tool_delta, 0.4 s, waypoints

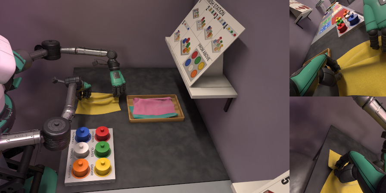R -270 870 999, 0 100 1, 12 -1 99, 0, tips 16 43 122, 21 58 125, 4 57 124, -12 54 122, -28 55 109. L -89 868 1052, 1 100 -1, -37 1 93, 0, tips 16 -42 122, 22 -57 126, 5 -57 124, -13 -51 122, -28 -53 109. Base. Camera 1694, 6 64 77, 100 -10 0

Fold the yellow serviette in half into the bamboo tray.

R500503471499500500501t501512495i500490496m500496498r500499500l500501500 L499495471501500500500t501487494i499513495m500504498r500500500l500500500 B500500500
